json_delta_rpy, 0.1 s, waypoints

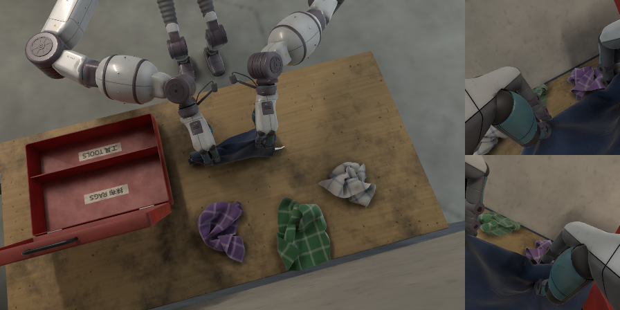R 918 -99 912, 34 10 -94, 94 -8 33, 4, tips 19 41 152, 30 69 156, 6 61 152. L 928 62 929, 32 -16 -93, -94 9 -34, 0, tips 21 -42 153, 30 -59 154, 6 -59 153. Base. Camera 1272 -104 2020, -29 6 -96, 30 95 -4

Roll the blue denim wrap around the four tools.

{"right": {"position": {"x": -6.4, "y": 0.7, "z": -2.9}, "rotation": {"roll": -0.1, "pitch": 0.3, "yaw": 0.0}, "grip": 0.00, "thumb": {"thumb_x": 4.2, "thumb_y": 14.2, "thumb_z": -3.8}, "index": {"index_x": -0.4, "index_y": -13.8, "index_z": -5.2}, "middle": {"middle_x": 0.0, "middle_y": -0.4, "middle_z": -0.2}}, "left": {"position": {"x": -7.1, "y": 0.0, "z": -3.4}, "rotation": {"roll": -0.1, "pitch": 0.3, "yaw": -0.1}, "grip": 0.01, "thumb": {"thumb_x": 1.9, "thumb_y": -14.9, "thumb_z": -4.3}, "index": {"index_x": -1.2, "index_y": 10.0, "index_z": -3.7}, "middle": {"middle_x": -0.2, "middle_y": 1.4, "middle_z": -1.0}}, "base": {"forward": 0.7, "left": 0.3, "turn_left": 0.0}}
